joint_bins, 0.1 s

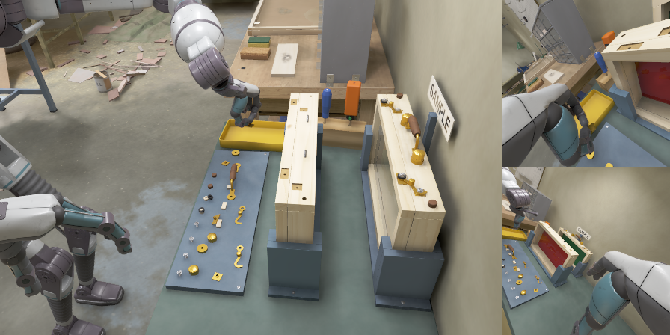R joints 74 99 -54 111 118 -34 -29, 620 -516 346, 25 15 -96, 84 46 29, 119, tips 21 -14 152, 30 130 154, 6 130 155. L joints 108 36 -100 101 54 -103 131, 745 188 146, 0 1 -100, -42 -91 -1, 0, tips 24 -44 133, 28 -66 136, 8 -55 82. Torso joints 470. Base. Camera 952 -829 783, -16 77 -62, 99 15 -6

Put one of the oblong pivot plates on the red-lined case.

128 128 128 128 128 128 128 255 128 128 128 128 128 128 128 128 128 132 131 129 134 128 132 114 0 128 128 127 128 128 128 128 128 128 129 128 128 128
